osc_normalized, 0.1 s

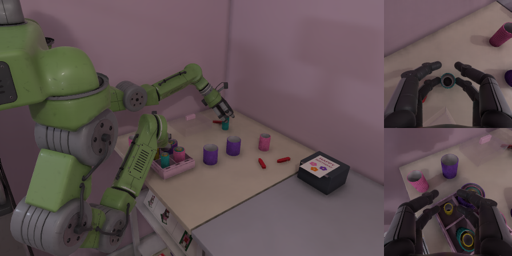R 416 129 74, 37 64 -67, 86 -50 0, 34, tips 18 -25 147, 18 25 147, -18 25 147, -18 -25 147. L 813 167 68, 52 -38 -76, -58 -81 0, 24, tips 18 20 146, 18 -20 146, -18 -22 147, -18 22 147. Base. Camera -31 -724 654, 51 72 -47, 81 -58 1

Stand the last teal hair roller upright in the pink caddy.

[0.034, -0.032, 0.072, -0.001, 0.001, -0.007, 0.47, 0.000, 0.000, 0.000, 0.000, 0.000, 0.000, 0.000, 0.000, 0.000, 0.000, 0.000, 0.000, -0.020, -0.010, 0.078, -0.001, 0.001, 0.007, 0.58, 0.000, 0.000, 0.000, 0.000, 0.000, 0.000, 0.000, 0.000, 0.000, 0.000, 0.000, 0.000, 0.000, 0.000, 0.000]
